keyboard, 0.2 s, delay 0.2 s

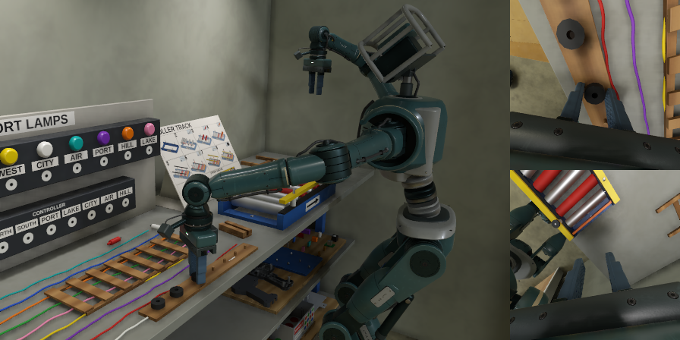R 238 158 1739, 0 100 0, -57 0 82, 32. L -116 520 944, 0 100 0, -49 0 87, 32. Base. Camera 1365, 1 27 96, 100 -4 0

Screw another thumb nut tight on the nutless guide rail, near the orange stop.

L> r16 x16
